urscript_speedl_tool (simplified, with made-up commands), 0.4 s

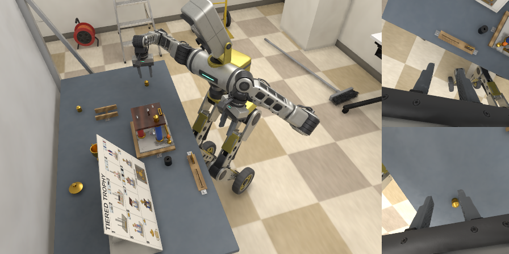R -287 964 1307, 1 100 0, -99 1 -11, 47. L 103 812 748, -26 95 -14, -48 0 88, 42. Base. Camera 1106, -3 73 68, 100 4 0

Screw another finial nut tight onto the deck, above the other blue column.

right: speedl(in_tool([-0.155, 0.018, 0.113, 0.00, 0.00, -0.71]), a=5)
right: rq_move(147)
left: speedl(in_tool([0.000, 0.000, 0.000, 0.00, 0.00, 0.00]), a=5)
left: rq_move(158)
set_base([0.000, 0.000, 0.000])
